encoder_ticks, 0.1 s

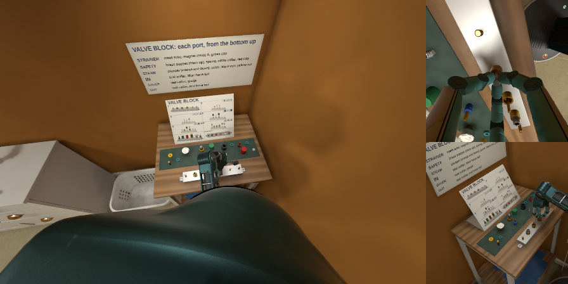R joints -28 -1 109 -31 -82 -133, 400 102 74, 0 -3 -100, -93 38 -1, 7, tips 0 -13 151, 10 6 152, -10 6 152. Torso joints 812. Base. Head 20 57. Camera 96 24 844, 51 18 -84, 34 -94 0
1728,2038,3292,1690,1114,532,7,0,-13,151,10,6,152,-10,6,152,812,0,0,2048,2272,2697

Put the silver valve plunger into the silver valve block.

1727,2036,3281,1689,1124,539,0,0,-5,148,-1,0,146,-1,0,147,812,0,0,2048,2271,2697
